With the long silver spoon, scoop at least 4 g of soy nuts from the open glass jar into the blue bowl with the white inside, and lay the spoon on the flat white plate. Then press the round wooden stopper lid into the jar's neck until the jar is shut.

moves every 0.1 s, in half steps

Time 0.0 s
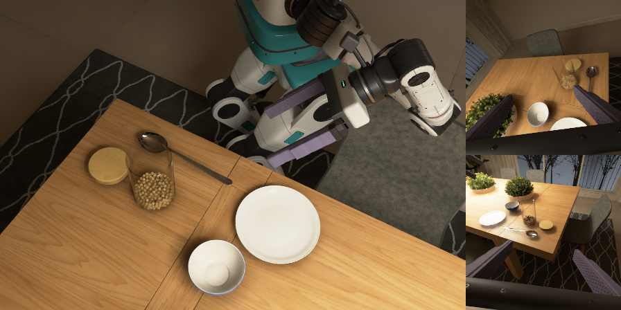C557 R446701513495553416402515515128e460722618 L524686382421560485502528596128e615706415

L500500500500500500460
L488508507499506498460
L468522517499516496460
L446538528501526494500
L432552539504534495500
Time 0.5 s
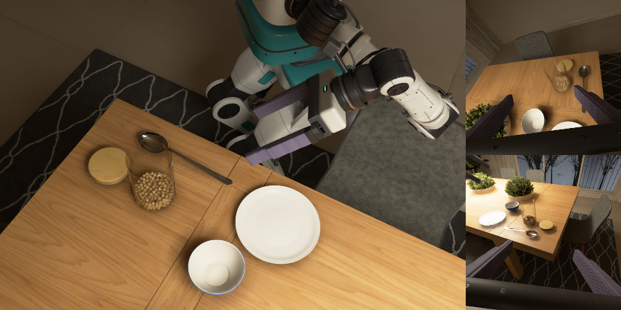C557 R446701513495553416402515515128e460722618 L515692386422563496517527595128e613706413

L429564549506536495500
L432572552508534497500
L440578553510530500500e487506490
L449584552513526500460e490508493
L458588547516522501460e496508498
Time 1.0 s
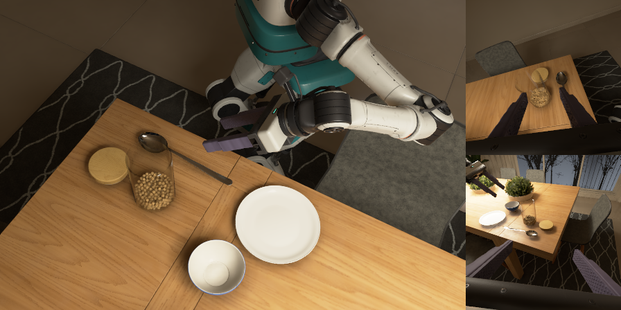C557 R446701513495553416402515515128e459722618 L498714400427563525545518588057e609706409

L467594545517516499473e504510505
L479598541517508499500e508510511
L491602534514500499500e515510519
L503606528512496496500e520508523
L514606522510492493500e518506524
